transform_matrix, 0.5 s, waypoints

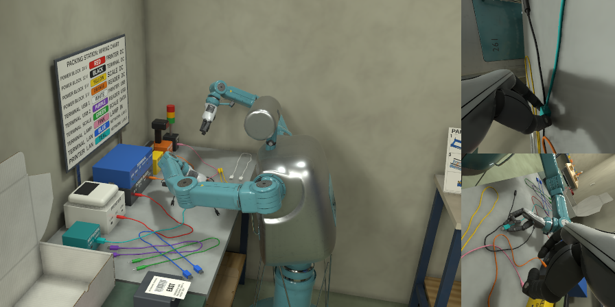R 486 -327 197, 26 0 -97, -1 100 0, 12, tips 18 28 106, 17 66 108, 6 43 74. L 435 -149 15, -18 -69 -70, 97 -26 0, 4, tips 15 -33 125, 15 -60 127, 6 -43 74. Base. Camera -11 1639 974, 17 -90 -40, -98 -20 4
right matrix: -0.966 -0.005 0.258 0.486 -0.005 1.000 0.002 -0.327 -0.258 0.000 -0.966 0.197; gripper: 0.012; thumb: 0.018 0.028 0.106; index: 0.017 0.066 0.108; middle: 0.006 0.043 0.074
left matrix: 0.182 0.966 -0.182 0.435 0.679 -0.257 -0.687 -0.149 -0.711 0.001 -0.703 0.015; gripper: 0.004; thumb: 0.015 -0.033 0.125; index: 0.015 -0.060 0.127; middle: 0.006 -0.043 0.074
base: 0.000 0.000 0.000

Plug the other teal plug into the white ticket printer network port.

right matrix: -0.966 -0.005 0.257 0.486 -0.005 1.000 0.002 -0.327 -0.257 0.000 -0.966 0.197; middle: 0.006 0.044 0.074
left matrix: 0.183 0.967 -0.178 0.436 0.681 -0.256 -0.686 -0.150 -0.709 0.004 -0.705 0.025; gripper: 0.000; thumb: 0.016 -0.050 0.120; index: 0.018 -0.040 0.120; middle: 0.006 -0.044 0.069
